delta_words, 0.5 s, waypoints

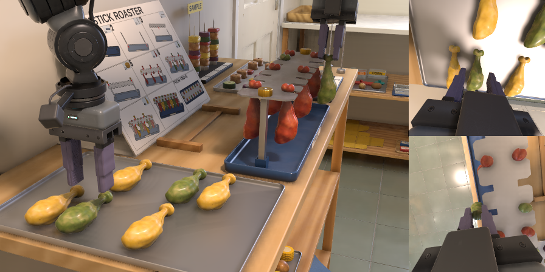R 278 221 1081, -12 94 -32, -93 0 37, 21. L -173 330 670, 0 100 1, 92 0 -40, 45. Base. Camera 397, 0 36 93, 100 0 0

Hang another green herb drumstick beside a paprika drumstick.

R left 4 down 1 away 6 tipaway 0 close 5 L left 1 down 11 tipaway 0 B500500500
